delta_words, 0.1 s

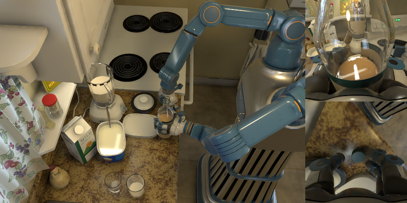R 62 1155 866, 0 100 0, 57 0 -82, 45, tips 0 -35 117, 15 32 117, -15 32 117. L 24 1053 716, -92 1 40, 40 3 91, 38, tips 0 35 115, 15 -25 117, -15 -25 117. Camera 1190, -1 79 61, 100 1 0

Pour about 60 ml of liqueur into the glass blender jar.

R left 2 up 33 away 7 tipnear 2 cw 1 tipleft 2 open 11t500494499i500508500m500508500 L left 11 up 20 near 3 tipnear 4 ccw 2 close 15t500490498i501514493m501515493
